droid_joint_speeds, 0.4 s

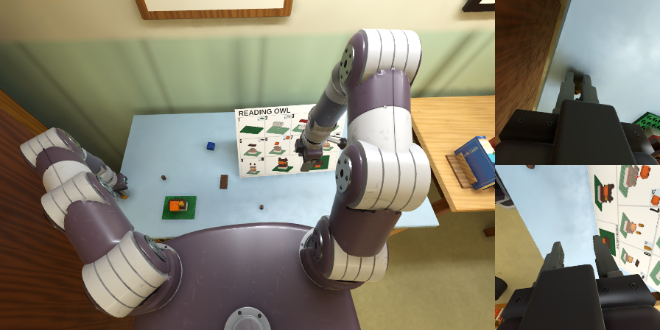R joints 9 27 30 107 1 16 -95, 388 -241 214, 0 0 -100, 100 -9 0, 49. L joints 37 85 -1 76 0 20 -27, 417 458 18, 0 0 -100, 17 -99 0, 15. Torso joints 786. Base. Camera 8 -5 923, 48 -5 -88, -10 -99 0

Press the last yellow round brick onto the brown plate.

[0.00, 0.00, 0.00, 0.00, 0.00, 0.00, 0.00, 0.48, -0.05, -0.47, 0.10, 0.49, 0.02, -0.14, 0.32, 1.00, 0.000, 0.000, 0.000, 0.000]
